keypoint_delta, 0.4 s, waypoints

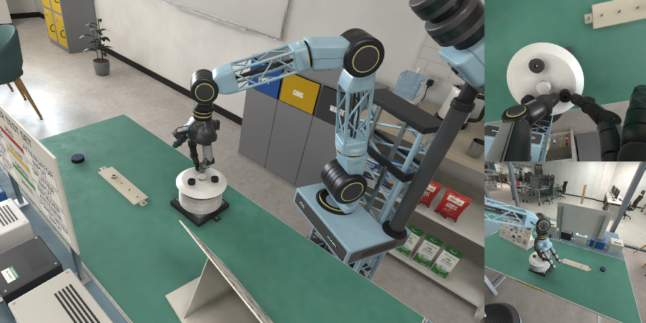R -69 667 924, -1 100 0, -57 0 82, 19, tips 0 -22 176, 30 122 160, 0 19 178, -30 123 159. Base. Camera 826, 7 57 82, 99 -12 0

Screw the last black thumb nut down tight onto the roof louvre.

R501502500476500510524501492t500506498i500497502m500493498r500495504 B500500500
